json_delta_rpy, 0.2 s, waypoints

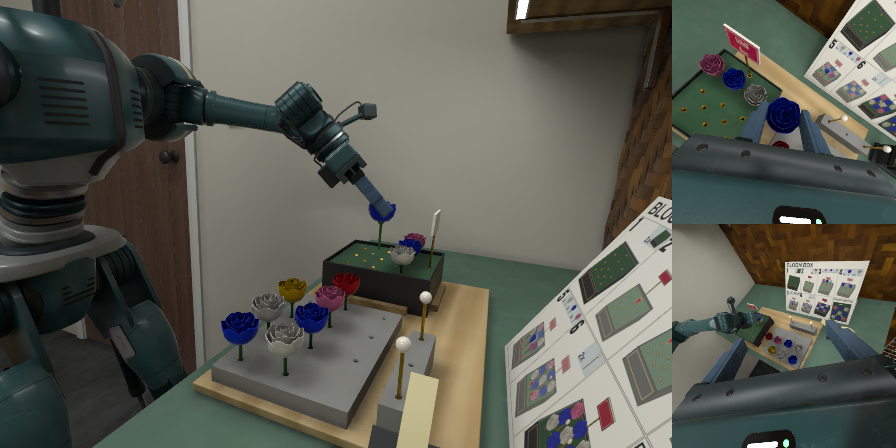R 397 -232 492, 69 52 -50, 54 -83 -12, 110. L 573 128 215, 65 20 -73, 33 -94 3, 43. Base. Camera 689 -475 322, -30 93 -23, 95 32 4

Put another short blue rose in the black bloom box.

{"right": {"position": {"x": -0.1, "y": 0.1, "z": 0.0}}, "left": {"position": {"x": -3.5, "y": 49.8, "z": 8.9}, "rotation": {"roll": 0.0, "pitch": 0.1, "yaw": 5.5}, "grip": 0.34}, "base": {"forward": -0.1, "left": 0.1, "turn_left": 0.0}}
